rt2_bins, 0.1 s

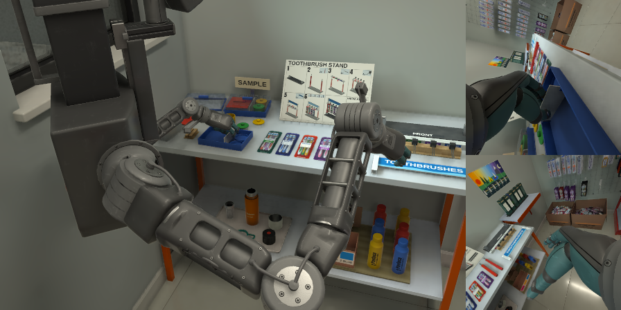R 606 -186 342, 18 74 -65, 86 -44 -27, 96, tips 15 -12 123, 21 106 124, 4 106 125, -13 107 122. L 492 585 38, 51 40 -76, -72 69 -12, 13, tips 15 -32 124, 26 -60 126, 7 -61 126, -10 -42 58. Base. Camera 7 -939 871, 26 82 -51, 94 -34 -6

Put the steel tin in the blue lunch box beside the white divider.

0 128 128 128 128 128 128 0 128 128 128 128 128 128 128 128 128 128 128 128 128 128 128 128 128 128 212 128 127 128 127 128 128 128 128 128 128 129 129 128 128 128
